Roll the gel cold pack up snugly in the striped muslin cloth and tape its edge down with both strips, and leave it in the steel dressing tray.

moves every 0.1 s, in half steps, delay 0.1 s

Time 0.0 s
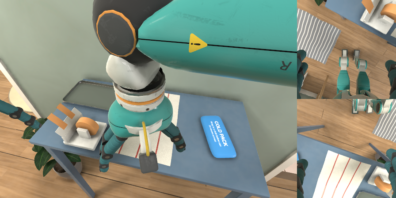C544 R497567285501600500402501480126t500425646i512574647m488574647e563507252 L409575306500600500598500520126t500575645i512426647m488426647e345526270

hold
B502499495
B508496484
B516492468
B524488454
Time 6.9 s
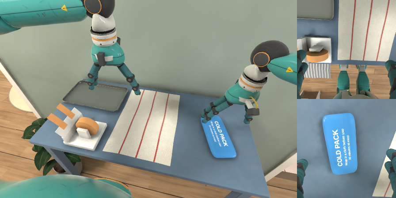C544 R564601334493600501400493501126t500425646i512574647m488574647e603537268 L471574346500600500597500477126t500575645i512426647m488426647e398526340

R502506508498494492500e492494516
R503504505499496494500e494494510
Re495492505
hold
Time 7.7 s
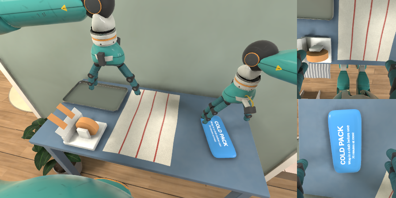C544 R565602336500600500400500497126t500425646i512574647m488574647e601535271 L471575346500600500597500477126t500575645i512426647m488426647e398526340

R499562504t500509503i500494502m500494502
R499574504t500500499i500499499m500499499
R501570504t500500499i500498499m500498499
R501558504t500500498
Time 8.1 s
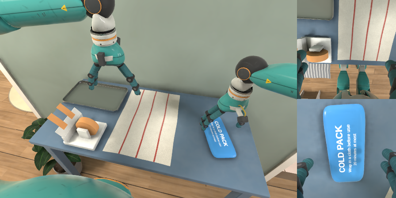C544 R565615337500600500400500497116t500434647i512567648m488567648e601540274 L471575346500600500597500477126t500575645i512426647m488426647e398526340

R500546502t500503499i500497499m500497499
R500536500t500503500i500497500m500497500
R500532500t500513502i500490502m500490502
R500528500t500501500i500499500m500499500
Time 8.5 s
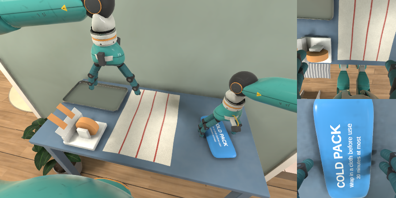C544 R565625338499600500400499497111t500436646i512563647m488563647e601544276 L471574346500600500597500477126t500575645i512426647m488426647e398526340

R500516500t500507501i500493501m500493501
R500516498500498500500t500515501i500487501m500487501
Rt500514501i500489501m500489501
Rt500510501i500493501m500494501
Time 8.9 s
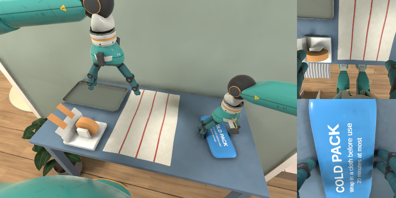C544 R565627338499600501400500497102t500440646i512559647m488559647e601545276 L471574345500600500597500477126t500575645i512426647m488426647e398526340

Rt500509500i500491500m500492500
Rt500519500i500484500m500485500
R503516497498500499500t500528499i500476500m500477500
Rt500528498i500478500m500479500
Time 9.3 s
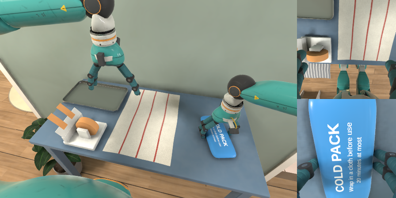C544 R565627338500600501400500497087t500448646i512552647m488551647e601545276 L471575345500600500597500477126t500575645i512426647m488426647e398526340

Rt500528497i500477499m500477499
Rt500528496m500477498
Rt500529496i500476498m500476498
R503514497 Lt500496500i500504500m500504500
R503498497 L497502497500494500500t500488500i500512500m500512500
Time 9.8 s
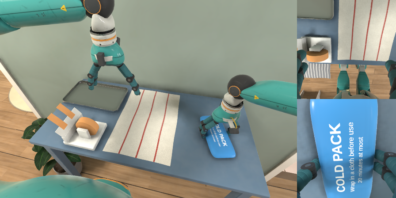C544 R565627338499600501400499497084t500450646i512551647m488551647e601545276 L471575345500600500597500477126t500575645i512426647m488426647e398526340

R501478498 L494506493500486500500t500488500i500512500m500512500
R492452502 L488508486500478500500t500490500i500511500m500511500
R479440505502494500500e494472501 L483510481500472500500t500493500i500511500m500511500
R451452512500474500500e483478525 L478514479500466500500t500495500i500511500m500511500
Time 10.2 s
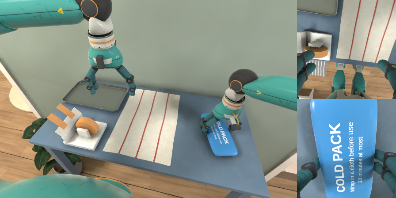C544 R564621338500600500400500496084t500450646i512551647m488551647e601543276 L470576343500600500599500490104t500561646i512441647m488441647e396526340

R422472519500454500500e471490550 L478518477500460500500t500495500i500511500m500511500
R403488524500446500500e463498560 L478524479498456500500t500494500i500511500m500511500
R397488525500444500500e451498570 L482522478498456500500t500492500i500511500m500511500
R395490526500442500500 L487528479500456500500t500492500i500511500m500511500
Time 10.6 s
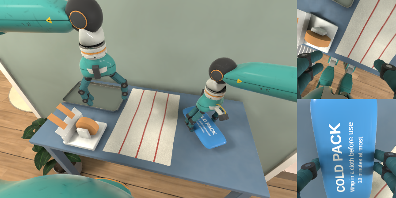C544 R546616342500600500407500462084t500450646i512551647m488551647e595541284 L465580338500600500598500521083t500554646i512454647m488454647e391526338

R393494526500442500500 L489534482500454500500t500491500i500512500m500512500
R393498526500444500500 L492538483500454500500t500491500i500512500m500512500
R395498526500444500500 L494538485500456500500t500491500i500505500m500505500
R395500526500444502500 L496538484498456499500t500491500i500505500m500505500
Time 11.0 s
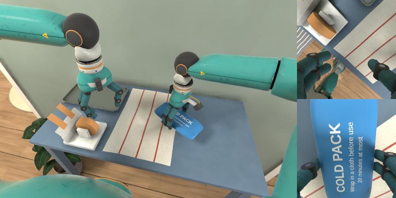C544 R523615348500600500433500426084t500450646i512551647m488551647e582542300 L463588334499600501585500553059t500544646i512468647m488468647e389527338

R397500525500444502500e423506554 L496538484498454499500t500489500e498502500
R411504522500448500500e425506545 L494538485500454500500t500497499i500504499m500504499
R426508516502456500500e438510534 L494538485500454500500t500487497i500512497m500512497
R451516510502474500500e462514520 L496538484500456500500t500497499i500502499m500502499
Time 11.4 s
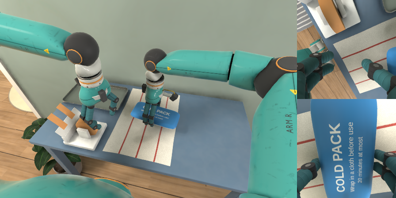C544 R502616353500600499468499405084t500450646i512551647m488551647e565544312 L462596331500600500561500579045t500534646i512472646m488472646e389527338

R473522507500488502500e478514512 L497536486500458500500t500487497i500507498m500507498
R490530502 L497534488500462500500t500501501i500495501m500495501
R498534500500500500500 L498528490500468500500
R500530500 L498520492500474500500
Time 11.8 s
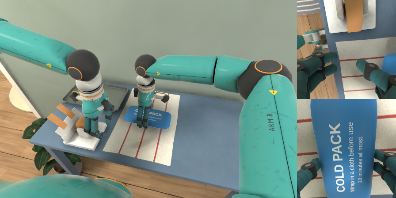C544 R496621354500600500477499403084t500450646i512551647m488551647e559547315 L461604328500600500535500594033t500526644i512476645m488476645e389530339

R500528500 L498516492500480500500i500497501m500497501
R500516500 L499510496500490500500
hold
hold
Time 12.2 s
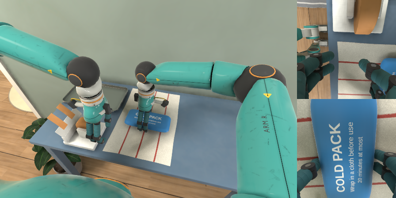C544 R496626354500600500477500403084t500450646i512551647m488551647e558551316 L461607327500600500523500597041t500529645i512472647m488472647e390531340

hold
R500500500t500515499i500488500m500488500
Rt500499500i500500501m500500501
Rt500499500i500502500m500502500
Rt500498500i500503500m500503500
Rt500497500i500503500m500503500
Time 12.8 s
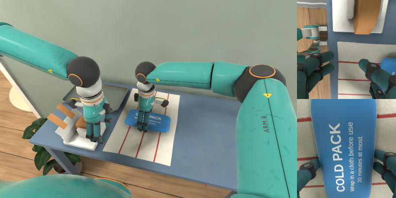C544 R496627354500600500477500403088t500447646i512552647m488552647e558551316 L461607327500600500523500597041t500529645i512471647m488471647e390531340

Rt500492500i500507500m500507500
Ri500505500m500505500
hold
Rt500499500
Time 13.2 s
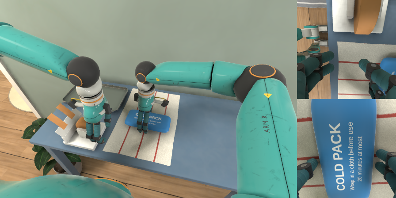C544 R496626354500600500477500403100t500441646i512558647m488558647e558551316 L461607327500600500523500597041t500529645i512471647m488471647e390531340

hold
hold
hold
R500488500t500505500i500497500m500497500 L504502499
R500474500t500513500i500489500m500489500 L510504500
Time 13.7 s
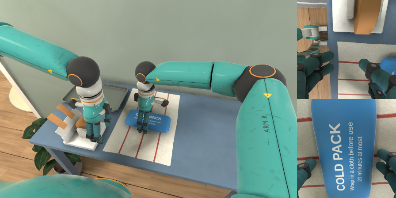C544 R496626354500600500477500403101t500440646i512558647m488558647e558551316 L461607327500600500523500597041t500529645i512471647m488471647e390531340

R500462498i500489500 L516508500498500500500
R501456496i500489500m500489500 L520510499
R504458483498500500500t500504500i500489500m500489500 L522512499
R506466468t500503500i500488500m500489500 L522512499498500500500
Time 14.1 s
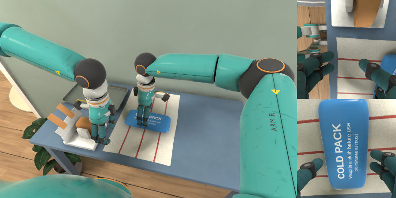C544 R497617353500600500477500403077t500452646i512546647m488546647e559547315 L465609327500600499523501597041t500529645i512471647m488471647e394532341

R509480454t500505500i500488500m500489500 L518512500
R509492446498500500500t500508500i500488500m500488500 L515510501
R510500442t500509500i500495500m500495500 L512508499
R510502442t500511500i500495500m500494500 L512508499
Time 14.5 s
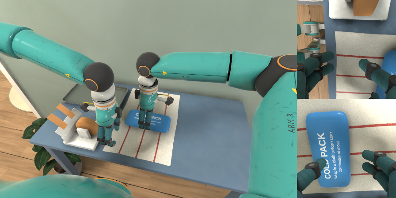C544 R499614342499600499477499403057t500459646i512532647m488533647e565543312 L469611327499600498523502597041t500529645i512471647m488471647e399534343

R510500442t500500499i500498499m500498499 L514510499
R510500442498500500500t500506498i500492498m500491498 L512510499498500500500
R510500442t500504500i500499500m500498500e519490485 L510510500
R509502444e519490485 L510512498
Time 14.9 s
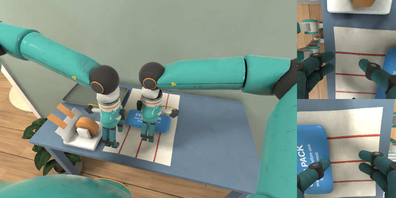C544 R501614329499600499477499403044t500465645i512527646m488527646e571542308 L471613327499600498523502597041t500529645i512471647m488471647e402535344

R507508453t500504501i500502501e512498491 L510514498
R505516464496500501500t500508499i500494499m500494499e509506494 L507518496500500498500e512502505
R502524475t500502500i500501500m500501500e502514501 L504524493e509510502
R499526486i500501500e499512504 L502526493e509514502
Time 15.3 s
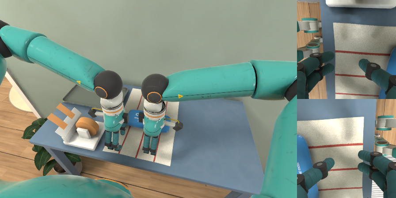C544 R503616320499600497477497403036t500473645i512526646m488525646e574541306 L473617326499600498523502597041t500529645i512471647m488471647e404537345

R497530488 L500530492e509514504
R498522492 L498522492e507510502
R499512496t500499500i500501500 L499514494
hold
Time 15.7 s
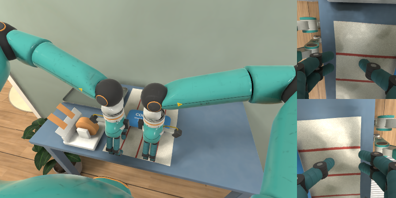C544 R502622317499600497477497403040t500471646i512528646m488528647e574543306 L473623324499600497523503597041t500529645i512471647m488471647e406539346

R500496502502500500500
hold
hold
R500512498 L500510502
